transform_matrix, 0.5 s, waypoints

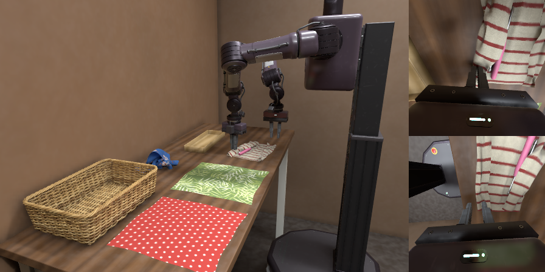R 264 -67 72, 0 0 -100, 100 0 0, 22. L 438 43 29, 0 0 -100, -97 24 0, 4. Base. Camera 28 1334 489, 38 -88 -29, -92 -39 -3
right matrix: 0.002 1.000 -0.001 0.264 1.000 -0.002 0.000 -0.067 0.000 -0.001 -1.000 0.072; gripper: 0.022
left matrix: -0.242 -0.970 0.002 0.438 -0.970 0.242 0.002 0.043 -0.002 -0.001 -1.000 0.029; gripper: 0.004
base: 0.000 0.000 0.000

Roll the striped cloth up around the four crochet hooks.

right matrix: 0.003 1.000 0.001 0.264 1.000 -0.003 -0.001 -0.067 -0.001 0.001 -1.000 0.072
left matrix: -0.242 -0.970 0.001 0.425 -0.970 0.242 0.002 0.046 -0.002 -0.001 -1.000 0.028; gripper: 0.007
